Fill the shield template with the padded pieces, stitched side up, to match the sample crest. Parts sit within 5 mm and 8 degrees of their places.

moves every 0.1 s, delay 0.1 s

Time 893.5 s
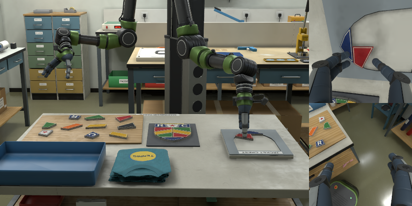C516 R376610763469576442413502549126t500425646i512574647m488574647e460573832 L583633628508599511483513402052t500537646i512466647m488468646e538568712

L444467505482516499500
L430476506483518500500m500499500
L424482507485519500500
L421489507487519501500
L421492508489519501500
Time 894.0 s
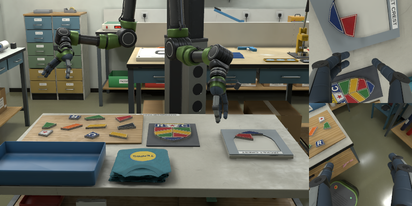C516 R376610763470576442413502549126t500425646i512574647m488574647e460573832 L557622629509599485460490409052t500536645i512466647m488466646e526573730

L421495509491519502500
L421496510493519502500
L421498511494519503500
L421498512495520503500
L421499513496520503500
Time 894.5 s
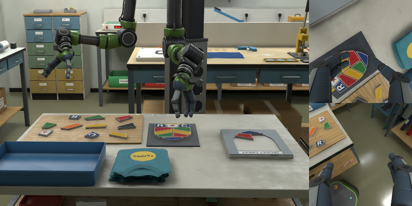C516 R376610763469576442413502549126t500425646i512574647m488574647e460573832 L522620632501596472436479426052t500536645i512466647m488466646e521573745

L421500514497520502500
L421501514498520502500
L422501515499520502500
L422501516500520502500
L422501516500520502500
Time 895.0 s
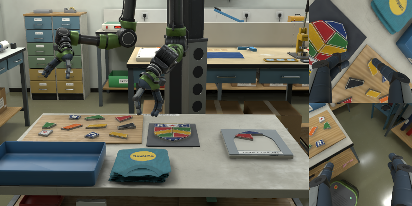C516 R376610763469576442413502549126t500425646i512574647m488574647e460573832 L488620638491595470418476448052t500536645i512466647m488466646e524573749

L421501517500520502500
L421501518500519502500
L422501519501519501500
L422501519502519500500
L422501519503519499500
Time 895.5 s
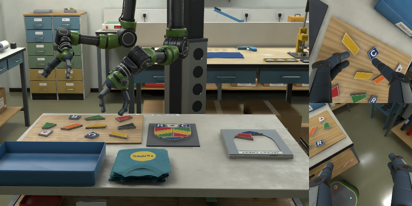C516 R376610763469576442413502549126t500425646i512574647m488574647e460573832 L454620645482595474407475473052t500536645i512466647m488466646e524573741

L422501520503518498500
L422501521504518497500
L422501522505518496500
L422503523506518494500
L423505525507518492500
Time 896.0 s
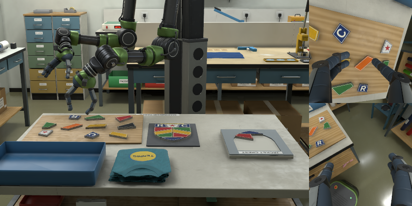C516 R376610763469576442413502549126t500425646i512574647m488574647e460573832 L420622654481597485402480498052t500536645i512466647m488466646e511572726

L427510526507517490500
L433515526507517489500
L449521524506514489500
L464524519505510491500
L481523514503506493500
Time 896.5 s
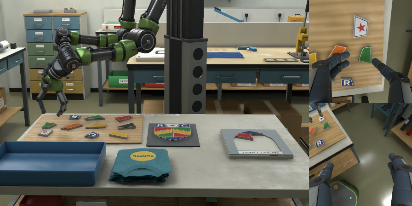C516 R376610763470576442413502549126t500425646i512574647m488574647e460573832 L392628665495600498402495521052t500536645i512466647m488466646e485561712

L491519508502504496500
L497511505
hold
L501500501500500500500
hold
